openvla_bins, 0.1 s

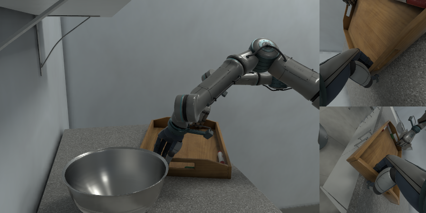R 184 80 1358, -31 87 39, -14 36 -92, 19, tips 15 30 122, 21 64 123, 4 65 123, -12 65 120, -28 68 108. L 16 186 934, -39 92 2, 0 2 -100, 20, tips 15 -30 122, 21 -65 123, 4 -65 123, -13 -66 120, -28 -67 108. Camera 455, 0 -97 -25

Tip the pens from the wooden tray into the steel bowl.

129 130 129 125 130 119 52 128 128 128 128 128 128 128 128 128 128 128 128 128 128 128 128 129 129 129 132 119 55 128 128 128 128 128 128 128 128 128 128 128 128 128 128 128
